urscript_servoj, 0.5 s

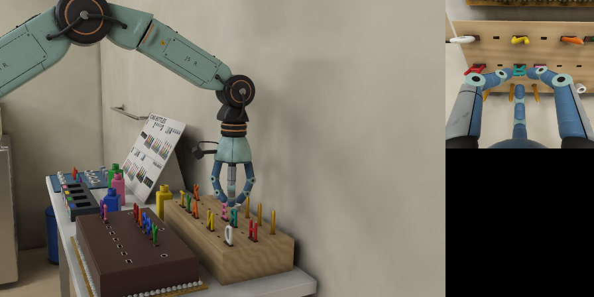R joints 6 44 71 0 61 -67, 609 -61 145, -1 0 -100, 49 87 -1, 26, tips 0 -21 146, 18 10 146, -18 10 147. Torso joints 315. Base. Camera 175 -924 433, 42 89 -17, 91 -42 2
servoj([0.0983, 0.7616, 1.2477, 0.0067, 1.0603, -1.1651])
rq_move(209)
set_thumb([0.000, -0.021, 0.146])
set_index([0.018, 0.010, 0.146])
set_middle([-0.018, 0.010, 0.147])
set_torso([0.315])
set_base([0.000, 0.000, 0.0000])

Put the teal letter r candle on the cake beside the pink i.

servoj([0.0980, 0.7957, 1.2658, 0.0066, 1.0069, -1.1651])
rq_move(225)
set_thumb([0.000, -0.017, 0.146])
set_index([0.015, 0.008, 0.146])
set_middle([-0.014, 0.008, 0.146])
set_base([0.000, 0.000, -0.0001])
